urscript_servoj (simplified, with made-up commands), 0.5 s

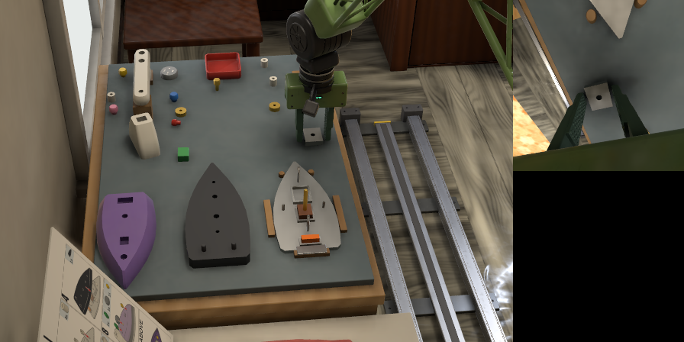R joints 13 44 100 1 36 -152, 859 -187 22, 0 1 -100, 67 74 0, 44. Torso joints 586. Base. Camera 49 839 1054, 52 -55 -65, -73 -68 0
servoj([0.2322, 0.7714, 1.7422, 0.0106, 0.6314, -2.6474])
rq_move(148)
set_torso([0.586])
set_base([0.000, 0.000, 0.0000])

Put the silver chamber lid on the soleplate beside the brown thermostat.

rq_move(197)
set_base([0.000, 0.000, -0.0002])
